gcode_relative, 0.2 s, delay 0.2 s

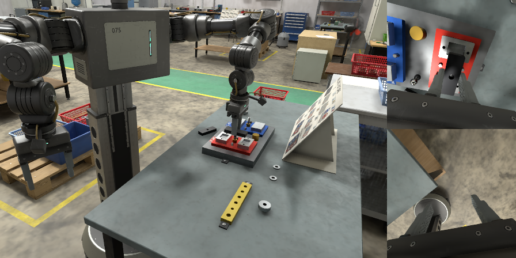R 460 -430 1002, 1 0 -100, -5 -100 0, 80. L 486 235 946, 0 0 -100, 36 -93 0, 29. Base. Camera 1114 -541 1422, -68 59 -44, 65 76 3

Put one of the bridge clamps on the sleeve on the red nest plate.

T2 G91 G1 X-0.4 Y-0.8 Z-6.2 A0.0 B0.0 C0.0 S0.0
